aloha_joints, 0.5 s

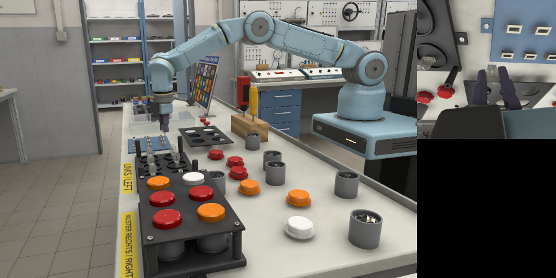R joints 6 65 2 52 -24 73 -41, 748 -67 81, 0 -1 -100, 29 -96 1, 18. Torso joints 523. Base. Camera 831 952 335, -21 -94 -28, -97 23 -3
[0.110, 1.141, 0.042, 0.910, -0.415, 1.281, -0.716, 0.25, 0.523, 0.000, 0.000, 0.000]

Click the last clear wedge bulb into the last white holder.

[-0.061, 1.099, 0.072, 0.954, -0.446, 1.285, -0.518, 0.14, 0.522, 0.000, 0.000, 0.000]
